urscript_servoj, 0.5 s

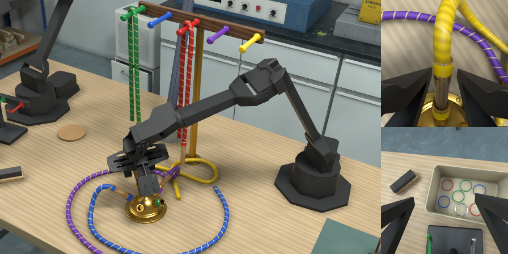R joints -15 -38 134 20 56 153, 323 -481 195, 52 16 -84, 11 -99 -11, 66. L joints 52 33 77 27 75 86, 290 31 61, -38 -24 -90, -67 74 8, 27. Camera 1164 497 862, -78 -29 -55, -38 93 5
servoj([-0.2654, -0.6572, 2.3467, 0.3540, 0.9771, 2.6642]) # right
rq_move(0) # right
servoj([0.9051, 0.5817, 1.3391, 0.4790, 1.3015, 1.5064]) # left
rq_move(150) # left

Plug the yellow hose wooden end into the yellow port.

servoj([0.9264, 0.5651, 1.2883, 0.5761, 1.3470, 1.5372]) # left
